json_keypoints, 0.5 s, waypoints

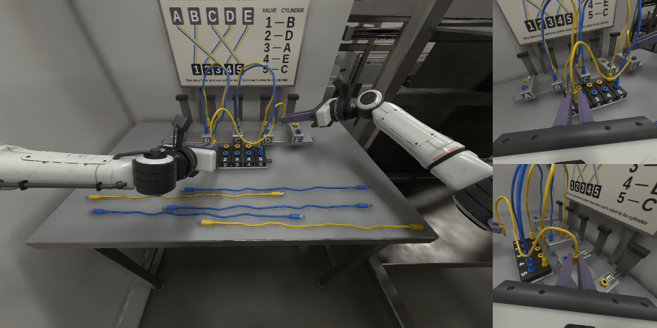R 727 -149 143, 54 72 -44, 80 -60 -1, 12. L 575 111 126, 88 -16 -44, -18 -98 -1, 12. Base. Head 0 43. Camera 153 0 442, 73 0 -68, 0 -100 0
{"right": {"points": [662.5, -235.6, 196.0, 714.4, -139.6, 143.3, 740.2, -159.2, 143.1]}, "left": {"points": [469.4, 130.9, 178.5, 572.5, 95.3, 125.9, 578.5, 127.3, 126.0]}, "base": [0.0, 0.0, 0.000], "head": [0.000, 0.749]}

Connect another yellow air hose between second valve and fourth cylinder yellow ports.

{"right": {"points": [704.3, -184.6, 190.6, 765.2, -93.9, 139.1, 785.8, -111.9, 139.0]}, "left": {"points": [538.6, 90.2, 157.5, 646.1, 68.2, 107.0, 648.2, 95.4, 107.1]}, "base": [0.1, 0.0, 0.000]}
